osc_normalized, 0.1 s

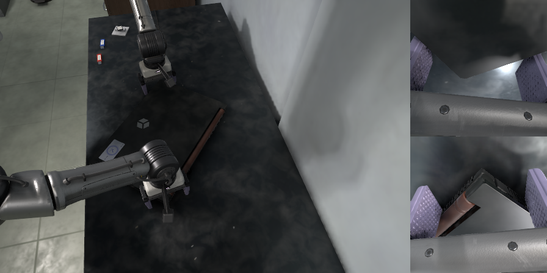R 623 -59 23, 0 -1 -100, -76 -65 1, 94. L 441 319 24, 0 1 -100, -76 -65 -1, 94. Base. Camera 820 -336 755, -17 55 -82, 95 30 0

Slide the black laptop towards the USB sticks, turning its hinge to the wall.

[0.008, 0.042, 0.004, -0.012, -0.001, 0.065, -1.00, -0.079, -0.019, -0.001, 0.004, -0.005, 0.066, -1.00, 0.000, 0.000, 0.000]
